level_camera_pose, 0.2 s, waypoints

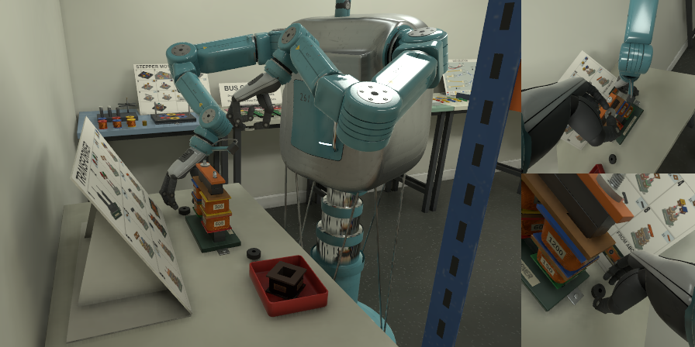R -189 416 935, 0 100 0, -81 0 -58, 42, tips 15 18 124, 21 75 125, 4 75 126. L -23 219 901, 0 100 0, 100 0 7, 8, tips 18 -30 106, 18 -62 108, 6 -44 67. Base. Camera 451, 1 34 94, 100 -2 0
R453604484500600500419500442042t500500500i500500500m500500500 L494555475500600500600500507008t500500500i500500500m500500500 B500500500

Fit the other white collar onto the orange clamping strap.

R453604484499600500419499442041 L491550471500600500600500497006t500499499i500503498
